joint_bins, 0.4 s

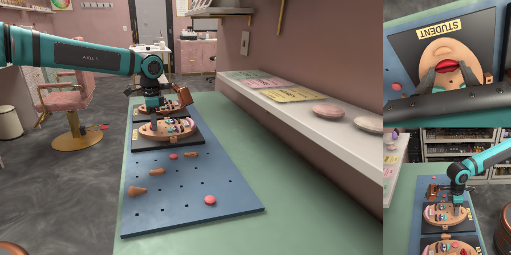R joints -31 17 87 0 76 23, 713 397 64, 0 0 -100, -14 99 0, 53. Camera 802 -376 418, 7 90 -43, 100 -8 -1

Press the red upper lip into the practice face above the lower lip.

128 129 133 128 122 128 99
